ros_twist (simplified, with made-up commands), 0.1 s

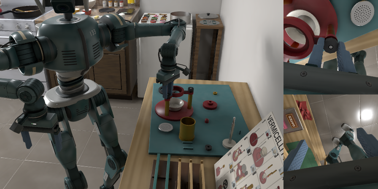R 404 -312 1014, 0 -1 -100, -72 -69 1, 96. L 388 266 990, 1 0 -100, 14 -99 0, 25. Base. Camera 1151 -480 1608, -68 53 -50, 62 78 -1

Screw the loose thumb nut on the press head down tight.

right_twist: {linear: {x: 0.000, y: 0.000, z: 0.000}, angular: {x: 0.00, y: 0.00, z: 0.00}}
right_gripper: {position: 0.096}
left_twist: {linear: {x: 0.000, y: 0.001, z: 0.000}, angular: {x: -0.04, y: 0.01, z: -1.97}}
left_gripper: {position: 0.016}
cmd_vel: {linear: {x: 0.000, y: 0.000}, angular: {z: 0.00}}
